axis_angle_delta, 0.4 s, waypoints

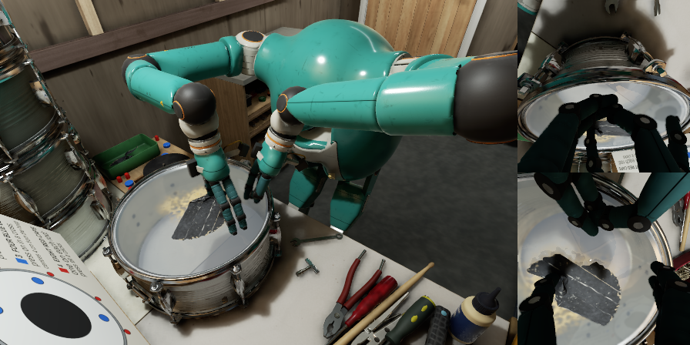R 463 5 926, 4 12 -99, 31 94 13, 126, tips 0 -74 146, 12 74 146, -12 74 147. L 390 25 914, 34 -28 -90, 74 67 7, 0, tips 0 -3 139, 12 10 138, -12 1 144. Base. Camera 718 376 1378, -55 -54 -64, -65 75 -7

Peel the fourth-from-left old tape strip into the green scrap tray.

right position: 0.6 0.3 1.5; rotation: 0.79 -0.13 -0.60 3.4; gripper: 11.5; thumb: 0.0 0.2 0.1; index: 0.0 -1.3 0.1; middle: 0.0 -1.2 0.0
left position: 0.0 0.2 -1.7; rotation: 0.11 0.99 0.07 1.1; thumb: 0.0 -1.1 -0.5; index: 0.0 0.2 0.0; middle: 0.0 1.2 -0.7
base: 0.0 0.0 0.0
